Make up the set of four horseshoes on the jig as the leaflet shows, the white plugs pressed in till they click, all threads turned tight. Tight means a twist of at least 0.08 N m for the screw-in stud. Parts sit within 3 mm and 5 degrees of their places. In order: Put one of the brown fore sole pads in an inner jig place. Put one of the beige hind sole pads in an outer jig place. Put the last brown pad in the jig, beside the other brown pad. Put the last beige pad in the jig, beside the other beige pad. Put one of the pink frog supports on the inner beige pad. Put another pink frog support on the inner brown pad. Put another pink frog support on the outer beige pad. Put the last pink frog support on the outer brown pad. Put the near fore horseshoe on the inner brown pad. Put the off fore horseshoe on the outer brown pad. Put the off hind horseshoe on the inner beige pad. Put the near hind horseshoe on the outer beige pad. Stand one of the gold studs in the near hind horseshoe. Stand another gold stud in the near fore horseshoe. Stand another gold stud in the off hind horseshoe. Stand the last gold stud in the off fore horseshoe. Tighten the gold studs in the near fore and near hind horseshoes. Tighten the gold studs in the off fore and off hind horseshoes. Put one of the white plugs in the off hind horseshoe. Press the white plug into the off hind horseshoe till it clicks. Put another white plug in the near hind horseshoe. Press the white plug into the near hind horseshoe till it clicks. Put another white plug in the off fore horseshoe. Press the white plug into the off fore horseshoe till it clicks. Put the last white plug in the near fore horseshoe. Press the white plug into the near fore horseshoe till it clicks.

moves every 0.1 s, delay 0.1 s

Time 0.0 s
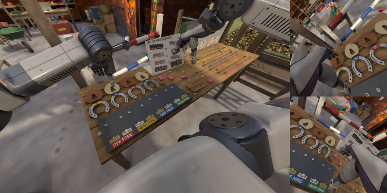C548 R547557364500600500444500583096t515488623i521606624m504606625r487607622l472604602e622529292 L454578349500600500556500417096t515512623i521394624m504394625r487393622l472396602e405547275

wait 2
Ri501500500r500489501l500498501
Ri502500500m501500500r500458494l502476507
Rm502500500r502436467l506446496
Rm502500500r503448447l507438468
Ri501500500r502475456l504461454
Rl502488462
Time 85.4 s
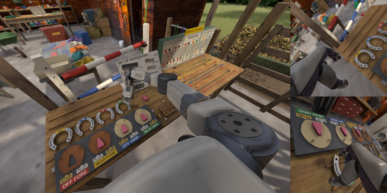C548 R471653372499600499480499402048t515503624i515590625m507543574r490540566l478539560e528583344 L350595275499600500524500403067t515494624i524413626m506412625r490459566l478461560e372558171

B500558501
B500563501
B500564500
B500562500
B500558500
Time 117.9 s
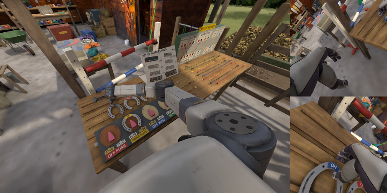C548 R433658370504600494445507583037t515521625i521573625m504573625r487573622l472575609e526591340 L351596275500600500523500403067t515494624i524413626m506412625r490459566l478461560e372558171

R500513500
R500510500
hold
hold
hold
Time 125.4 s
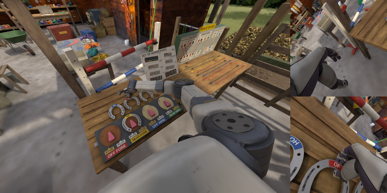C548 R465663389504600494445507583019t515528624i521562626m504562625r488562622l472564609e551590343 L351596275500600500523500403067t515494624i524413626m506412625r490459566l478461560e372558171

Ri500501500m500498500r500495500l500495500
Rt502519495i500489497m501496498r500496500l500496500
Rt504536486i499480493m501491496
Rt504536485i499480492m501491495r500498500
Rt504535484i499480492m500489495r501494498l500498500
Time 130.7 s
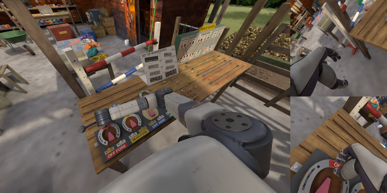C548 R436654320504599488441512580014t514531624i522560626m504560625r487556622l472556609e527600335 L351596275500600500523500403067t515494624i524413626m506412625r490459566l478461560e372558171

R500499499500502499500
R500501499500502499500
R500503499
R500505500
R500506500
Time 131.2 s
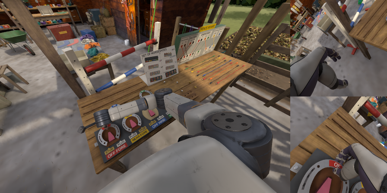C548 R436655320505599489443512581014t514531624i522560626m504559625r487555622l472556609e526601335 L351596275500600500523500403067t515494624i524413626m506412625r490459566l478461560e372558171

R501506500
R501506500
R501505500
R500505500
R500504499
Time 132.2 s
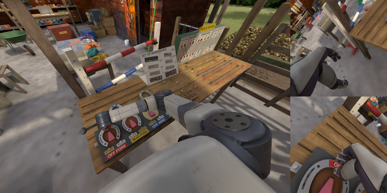C548 R436658320505599489443512581014t515530624i522560626m504559625r487555621l472556609e527602334 L351596275500600500523500403067t515494624i524413626m506412625r490459566l478461560e372558171

hold
hold
R500500499500500500500t502526490i498485494m500494498r501497499
Rt501500500i500499500m500499500r500499500
Rt500498500i500502500m500502500r500502500l500502500
Rt500497500i500504500m500505500r500504500l500505500
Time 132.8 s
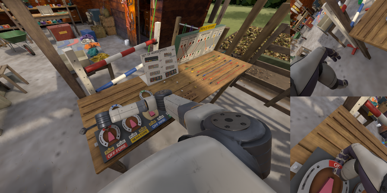C548 R436658320504599489443511581015t515529625i522560626m504559625r487555622l472556609e527602334 L351596275500600500523500403067t515494624i524413626m506412625r490459566l478461560e372558171

Rt500492499i500510499m500511499r500511500l500512500
Ri499511500m500511500r500515500l500515500
Rt500496500i499507500m500507500r500511500
Rr500506500l500507500
R500496501t500502500i500499500
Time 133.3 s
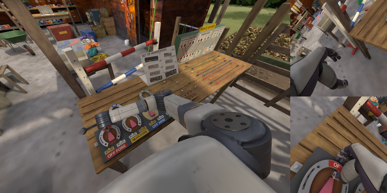C548 R436658320505599489443512581035t515521624i521572626m504571625r487570622l472572609e527602334 L351596275500600500523500403067t515494624i524413626m506412625r490459566l478461560e372558171

R500489501
R500484508500501500500t500499500i500501500m500502500r500502500l501502500
R500483519501502500500i500502500
R501486535502504500500
R501491549502504500500l500501500
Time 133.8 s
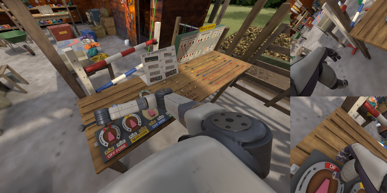C548 R436653323504599489444511582036t515521624i521572626m504573625r487572622l473574609e527600336 L351596275500600500523500403067t515494624i524413626m506412625r490459566l478461560e372558172

R502496559502504500500e510485511
R502499563501504500500e509485510
R502501563502504501500e506488508
R502504560502504501500e503492505
R502507552502503500500
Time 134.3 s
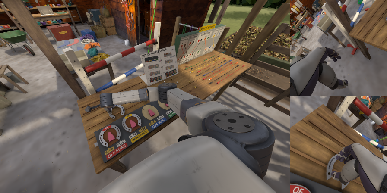C548 R436651350504600491450509586037t515521624i521573626m504573625r487573622l473575609e531594340 L351596275500600500523500403067t515494624i524413626m506412625r490459566l478461560e372558171

R501509542501503500500
R501511530501503500500
R500511517
R500508507501501500500
R500504502
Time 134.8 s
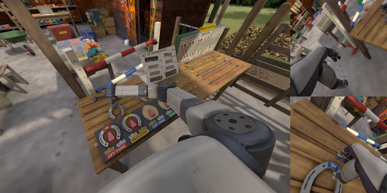C548 R437655368503600493454508588037t515521624i521573626m504573625r487573622l473575609e529593340 L351596275500600500523500403067t515494624i524413626m506412625r490459566l478461560e372558171

hold
hold
hold
R501504501
R501509501501500501500
R501514501
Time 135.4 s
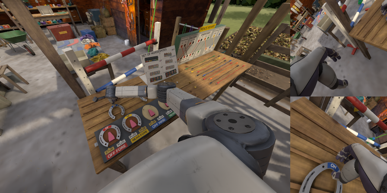C548 R437657369503600494454507589037t515521624i521573626m504573625r487573622l473575609e529593340 L351596275500600500523500403067t515494624i524413626m506412625r490459566l478461560e372558171

R500515500
R500512500
R500508500
R500505500
hold
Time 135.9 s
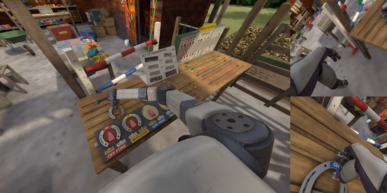C548 R437663370503600494454506589037t515521624i521573626m504573625r487573622l473575609e529596338 L351596275500600500523500403067t515494624i524413626m506412625r490459566l478461560e372558171

hold
Rt500505500i500494500m500496500r500494500l500496500
hold
Rt500505500i500494500m500496500r500494500l500496500
Rt500504500i500494500m500496500r500494500l500495500
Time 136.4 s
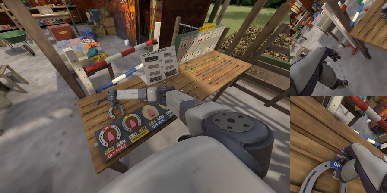C548 R437663370503600494454506589030t515524624i521569626m504571625r487569622l473572609e529596338 L351596275500600500523500403067t515494624i524413626m506412625r490459566l478461560e372558171

Rt500504500i500494500m500496500r500494500l500495500
Rt500504500i500494500m500496500r500494500l500495500
Rt500499500i500494500m500496500r500494500l500495500
Ri500499500m500496500r500494500l500495500
Rm500496500r500494500l500495500
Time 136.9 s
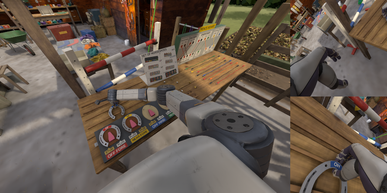C548 R437663369503600494454506589020t515527625i521562626m504565625r487560622l472566609e529596338 L351596275500600500523500403067t515494624i524413626m506412625r490459566l478461560e372558171

Rm500495500r500494500l500495500
Rm500495500r500495500l500495500
Rm500495500l500494500
Rt500503500i500498499m501500500r501500499l500497500
Rt502521494i499489496m500496497
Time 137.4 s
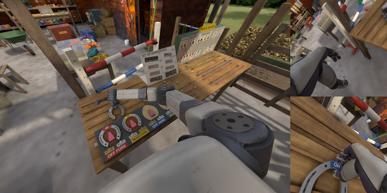C548 R437663370503600495454506589019t515526624i521562626m504559626r487554623l472556609e529596338 L351596275500600500523500403067t515494624i524413626m506412625r490459566l478461560e372558171

Rt504537485i499480492m501491495
Rt506547475i498474488m500487493r500496498
R500498500t504538481i498477490m501488495r501494497
R500493500t503532487i497480492m501489496l500499500
R501486500t504535483i495478490m501487494r501493497
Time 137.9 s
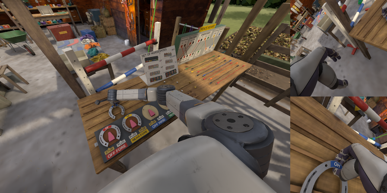C548 R437663369503600495454506589013t516531624i525560625m504559625r487554622l472556609e529596338 L351596275500600500523500403067t515494624i524413626m506412625r490459566l478461560e372558171

R506478499t505540479i493477489m500485493e508489508
R513473499500499500500t507545475i498473487m500485493r500496498
R527472499500498500500m501487494r500499500
R541473498499497499500t504545475i500472487r500502501
R552479498t503544475i500471486
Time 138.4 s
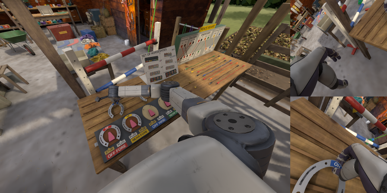C548 R442654369502600495453505588013t518531624i520561625m502557624r488549619l472555609e536592341 L351596275500600500523500403067t515494624i524413626m506412625r490459566l478461560e373558171

R557484497499498500500
R559490496499498500500e560486500
R559492496499497500500t503544475r500499500e560484496
R559496496e557483492
R559499496499498499500e556483488
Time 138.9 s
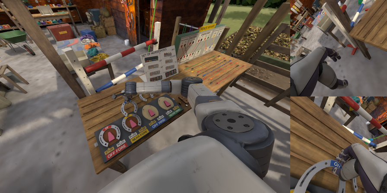C548 R472647367503600495449505586013t517531624i521561626m503557624r488550620l472555609e569585341 L351596275500600500523500403067t515494624i524413626m506412625r490459566l478461560e372558171

R557502497499498499500t502544475r500501501e552482486
R555504497499497499500e548483483
R545507497499497500500e539484484
R536509498m502486493r500502500
R523510498
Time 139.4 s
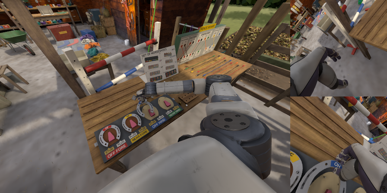C548 R497649366503600495446506584013t516531624i521560626m502558625r488552622l472555609e590577334 L351596275500600500523500403067t515494624i524413626m506412625r490459566l478461560e372558171

R512509499499499499500r500499500
R504505499r500496498
hold
Rr500499499
hold
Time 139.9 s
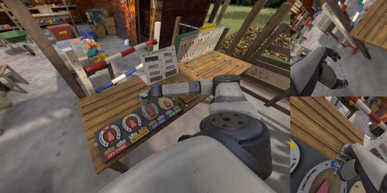C548 R502652366503600495445506583013t515531624i521560626m502558625r487552621l472555609e592577333 L351596275500600500524500403067t515494624i524413626m506412625r490459566l478461560e372558171

Rr501498500
R500499500499499500500
R499500500498498501500
R500502500497496501500t504543476m503485492r500499500
R500503499496494502500
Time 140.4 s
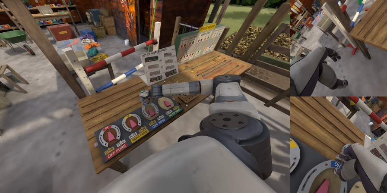C548 R502652366503600493443507582013t515531624i521560626m502558625r488552622l472555609e592576333 L351596275500600500523500403067t515494624i524413626m506412625r490459566l478461560e372558171

R500503499496494502500r499500500
R499502500496496502500r500501500
R499501500
R499500500499499500500
R500499499r500496499
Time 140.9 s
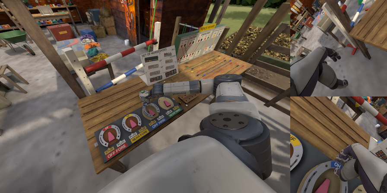C548 R501654365500599489438509578013t514531624i521560625m504559625r487555622l472555609e593576332 L351596275500600500523500403067t515494624i524413626m506412625r490459566l478461560e372558171

hold
hold
Rr500501500
hold
R500499500500502499500
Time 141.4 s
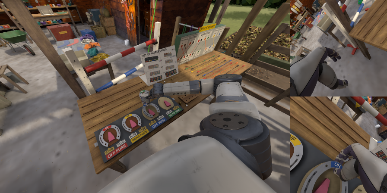C548 R502654365501599489437509577013t514531624i521560625m504559625r487554622l472555609e593576332 L351596275500600500523500403067t515494624i524413626m506412625r490459566l478461560e372558171

R499498499500503498500t506543476r501498499
R499498499501505498500r501496498
R499498499501505498500
R500499499501505498500r501495498
R500499499500503498500
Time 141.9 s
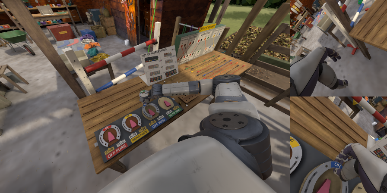C548 R501654365502599490443509581013t514531624i521560625m504560625r487554622l472555609e592577333 L351596275500600500523500403067t515494624i524413626m506412625r490459566l478461560e372558171

R500499500500502499500
R500499500
hold
Rt507543476r500497499
hold
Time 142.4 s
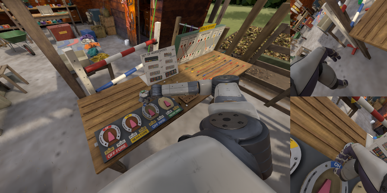C548 R501654365503600491445509583013t514531624i521560625m504559625r487553622l472555609e592577333 L351596275500600500523500403067t515494624i524413626m506412625r490459566l478461560e372558171

R500500500
R500502500499500500500r500499500
R501505500498500501500r500501500
R501506500
R501506500
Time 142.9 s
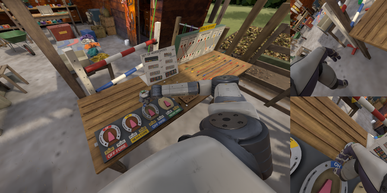C548 R502655365502599490445510583013t515531624i521560625m504559625r487554622l472555609e592578333 L351596275500600500523500403067t515494624i524413626m506412625r490459566l478461560e372558171

R499505500r501497499
R499505499
R500505499
R500505500
R500504500
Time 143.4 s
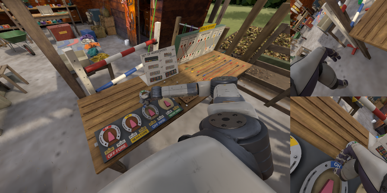C548 R501658365502599490444509583013t515531624i521560625m504559625r488553622l472555609e591579333 L351596275500600500523500403067t515494624i524413626m506412625r490459566l478461560e372558171

R500499500m500486494r500499500
hold
hold
Rt507544475m502485493r499500500
hold
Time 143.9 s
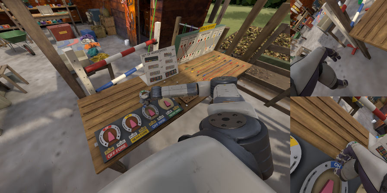C548 R501658365502599490444510583013t514531624i521559625m503559625r487553622l472555609e591579333 L351596275500600500523500403067t515494624i524413626m506412625r490459566l478461560e372558171

hold
R500500499500500500500t506540480i498476488m501487494r500501500
R500500499t502518494i499489496m501495498
Rt500499500i499501500m500501500l500501500
Rt500498500i499503500m500503500r500502500l500503500
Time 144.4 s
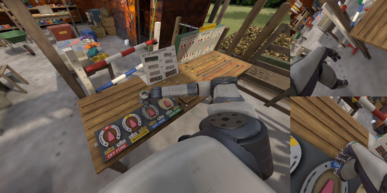C548 R501658365501600490444509583014t514530624i522559625m503559625r487554622l472555609e591579333 L351596275500600500523500403067t515494624i524413626m506412625r490459566l478461560e372558171

Rt500496499i500505500m499505500r500505500l500505500
Rt501491499i500511499m500512500r500518500l499514500
Rt501492500i499510500m501510500r501516500l500515500
Rt501496501i499506500m501506501r501510499
Rt500501501r501503499l501506500
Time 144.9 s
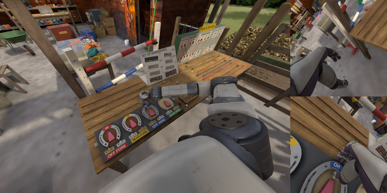C548 R502658365502599490444509583035t515521624i521571625m504571625r487570622l472570610e591579333 L351596275500600500523500403067t515494624i524413626m506412625r490459566l478461560e372558171

R500493501i500499500
R500485501t500499500i500501500m500502500r500503500l500503500
R498472505t500499500
R494464509
R488453518501500499500
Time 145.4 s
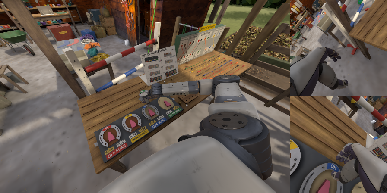C548 R501651366502599490444509583036t515521624i521572625m504573625r487573621l472575609e592577333 L351596275500600500523500403067t515494624i524413626m506412625r490459566l478461560e372558171

R483446524
R480443529501500499500
R478442532501500500500
R477443533501500500500e475487517
R476443535501500500500e471486518
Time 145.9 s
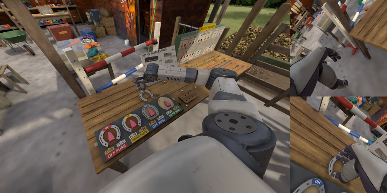C548 R492625379502600491445509583037t515521624i521572625m504573625r487574621l472575609e586572338 L351596275500600500523500403067t515494624i524413626m506412625r490459566l478461560e372558171

R476446535501500499500e467485518
R476449534501500499500
R478456530502500499500
R482465525
R487476519
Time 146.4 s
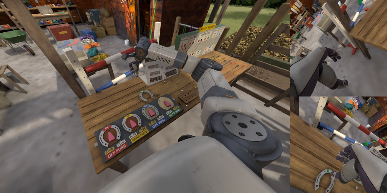C548 R482601395504600493445508583037t515521624i521573625m504573625r487574621l472575609e571565346 L351596275500600500523500403067t515494624i524413626m506412625r490459566l478461560e372558171

R492486514501500500500
R496495507
hold
R500500501
hold
hold
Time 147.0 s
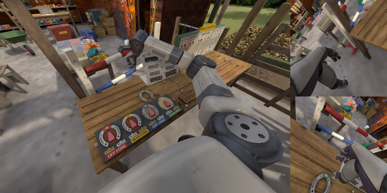C548 R478596400504600494445507583037t515521624i521573625m504573625r487574621l472575609e564563348 L351596275500600500523500403067t515494624i524413626m506412625r490459566l478461560e372558171

B500498500
B500490500
B500477500
B500463500
B500451500
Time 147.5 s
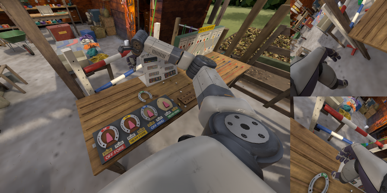C548 R479595400504600494445507583037t515521624i521573625m504573625r487574621l472575609e564563348 L351597275500600501523501403067t515494624i524413626m506412625r490459566l478461560e373558172

B500442499
B500437499
B500436500
B500438500
B500444500
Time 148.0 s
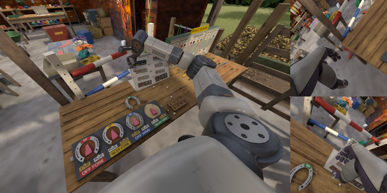C548 R478596400504600494445507583037t515521624i521573625m504573625r487574621l472575609e561563346 L351596275500600500523500403067t515494624i524413626m506412625r490459566l478461560e369558169

B500452500
B500461500
B500474499
B500488500
hold
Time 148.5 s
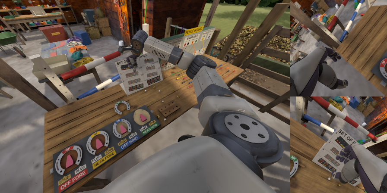C548 R478596400503600494445507583037t515521624i521573625m504573625r487574621l472575609e563563347 L351595275499600500524500403067t515494624i524413626m506412625r490459566l478461560e371558170

hold
hold
hold
hold
hold
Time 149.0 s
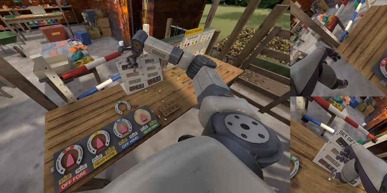C548 R478596400504600494445507583037t515521624i521573625m504573625r487574621l472575609e564563349 L351596275500600500523500403067t515494624i524413626m506412625r490459566l478461560e373558172

hold
hold
hold
hold
hold
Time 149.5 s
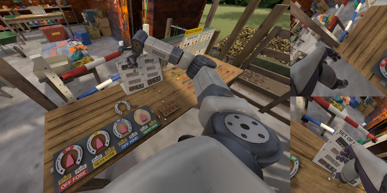C548 R478596400504600494445507583037t515521624i521573625m504573625r487574621l472575609e564563349 L351596275500600500523500403067t515494624i524413626m506412625r490459566l478461560e373558172

R501503500e500503500 L501503500e500503500
R500510500e500510500 L500510500e500510500
R499518500e500518500 L499519500e500518500
R499526500e500524500 L499526500e500523500
R500531500e501527500 L500530500e500526499
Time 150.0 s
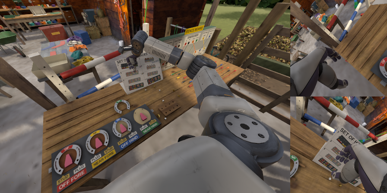C548 R478596400504600494445507583037t515521624i521573625m504573625r487574621l472575609e564563348 L351597275500600500523500403067t515494624i524413626m506412625r490459566l478461560e372558172

R500530500e501527500 L500529500e500526499
R501526500e500526500 L500526500e500526500
R500524500e500525500 L500525500e500525500
R500524500e500525500 L500524500e500525500
R500524500e500525500 L500524500e500525500
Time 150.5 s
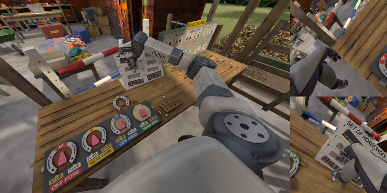C548 R478598400504600494445507583037t515521624i521573625m504573625r487574621l472575609e564564348 L351598275500600500523500403067t515494624i524413626m506412625r490459566l478461560e372558171

R500520500e499523500 L500520500e499525500
R500513500e499517500 L500513500e499519500
hold
hold
hold
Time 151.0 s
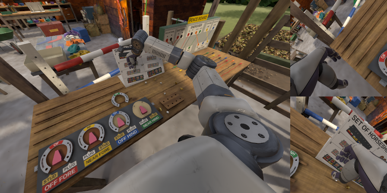C548 R478596400504600494445507583037t515521624i521573625m504573625r487574621l472575609e564563348 L351596275500600500523500403067t515494624i524413626m506412625r490459566l478461560e372558171

hold
hold
R499493500
R497484498
R487477492
R477480484
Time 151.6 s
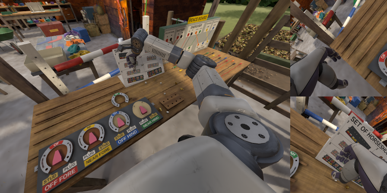C548 R478593400504600494445507583037t515521624i521573625m504573625r487574621l472575609e563562348 L351596275500600500523500403067t515494624i524413626m506412625r490459566l478461560e372558171

R463495476
R456514472
R455533471e471512502
R459542474e474516500
R465549477e477521498
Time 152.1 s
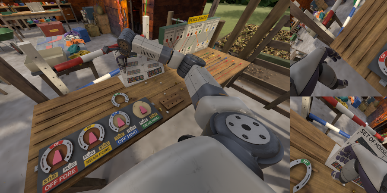C548 R461594389504600494445507583037t515521624i521573625m504573625r487574621l472575609e552563350 L351596275500600500523500403067t515494624i524413626m506412625r490459566l478461560e372558171

R469553480e477523497
R475555483
R481553488
R488546492
R493539495
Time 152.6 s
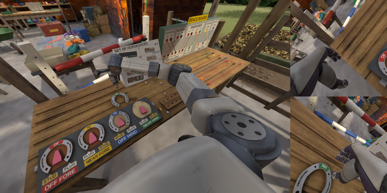C548 R447621379504600494445507583037t515521624i521573625m504573625r487574621l472575609e541576348 L351596275500600500523500403067t515494624i524413626m506412625r490459566l478461560e372558171

R497527498
R499518499
R499508500
R500503500
hold
